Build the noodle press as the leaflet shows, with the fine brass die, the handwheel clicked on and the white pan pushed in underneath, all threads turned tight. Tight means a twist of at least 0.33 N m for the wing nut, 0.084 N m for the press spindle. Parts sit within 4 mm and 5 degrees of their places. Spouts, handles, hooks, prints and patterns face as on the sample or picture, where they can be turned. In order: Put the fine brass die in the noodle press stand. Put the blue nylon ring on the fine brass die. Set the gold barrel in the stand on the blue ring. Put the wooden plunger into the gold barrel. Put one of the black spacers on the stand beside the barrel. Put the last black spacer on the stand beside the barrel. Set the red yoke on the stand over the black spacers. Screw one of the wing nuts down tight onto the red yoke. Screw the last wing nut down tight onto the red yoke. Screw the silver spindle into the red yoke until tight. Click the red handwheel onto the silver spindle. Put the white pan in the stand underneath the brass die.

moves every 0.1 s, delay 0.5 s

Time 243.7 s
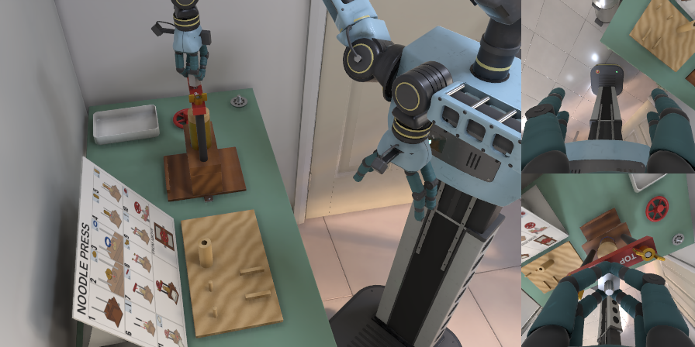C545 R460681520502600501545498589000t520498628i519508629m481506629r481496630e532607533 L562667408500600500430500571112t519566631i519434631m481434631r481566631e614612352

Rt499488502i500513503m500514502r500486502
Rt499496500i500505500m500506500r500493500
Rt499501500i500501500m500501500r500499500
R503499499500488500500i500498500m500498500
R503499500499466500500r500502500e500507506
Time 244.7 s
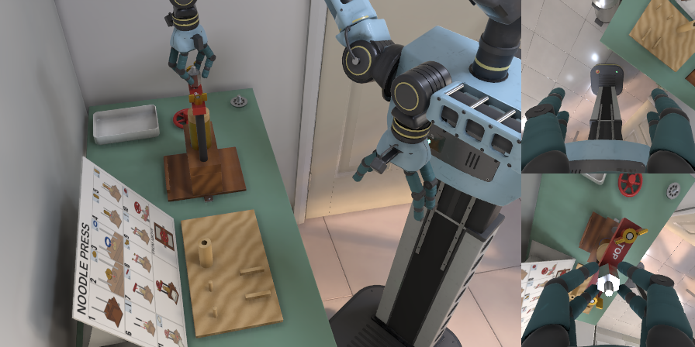C545 R460681520503600501574497568023t518481631i519520631m481520631r481480631e532606532 L562667408500600500430500571112t519566631i519434631m481434631r481566631e614612352

R502499500498431499500e499514509
R502499500498431499500
R502499500498431499500
R501499500498431499500
R502499500498431499500
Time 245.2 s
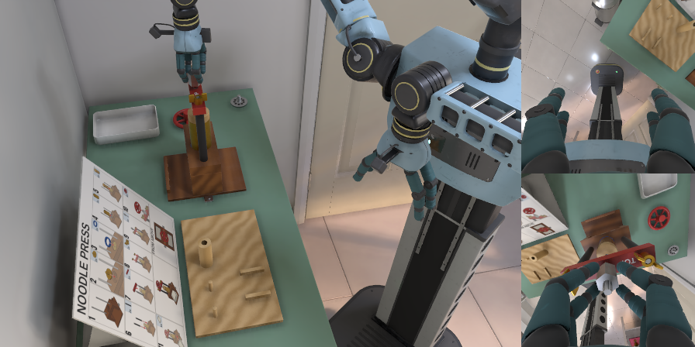C545 R460681520503600501499499600022t518481631i519519631m481519631r481481631e532612536 L562667408500600500430500571112t519566631i519434631m481434631r481566631e614612352

R502500500498431499500
R502499500498431499500
R502499499498431499500
R501499499498431499500
R502499500498431499500
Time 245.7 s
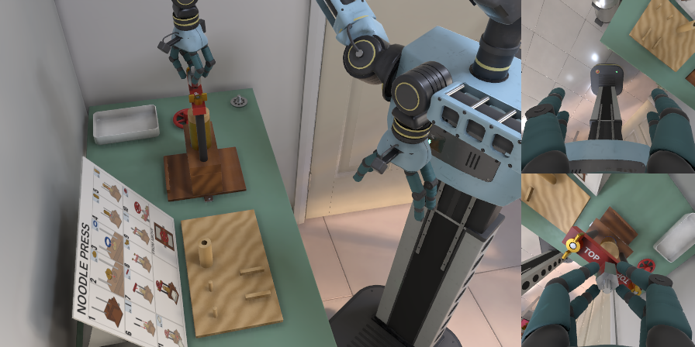C545 R460681520503600501410502544022t518481631i519519631m481519631r481481631e532619541 L562667408500600500430500571112t519566631i519434631m481434631r481566631e614612352

R502499500498431499500
R502499501498431499500
R502499500498431499500
R501499500498431499500
R502499500498431499500
